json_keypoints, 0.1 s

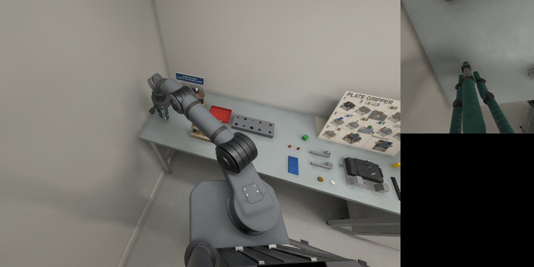R 659 372 41, 11 7 -99, 17 -98 -5, 32. Camera 9 166 825, 54 -3 -84, -5 -100 0
{"arm": {"points": [645.6, 363.1, 159.8, 654.4, 397.2, 42.1, 663.5, 346.1, 39.5]}}

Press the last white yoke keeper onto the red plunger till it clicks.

{"arm": {"points": [645.4, 362.7, 160.0, 654.4, 397.0, 42.4, 663.5, 345.9, 39.7]}}
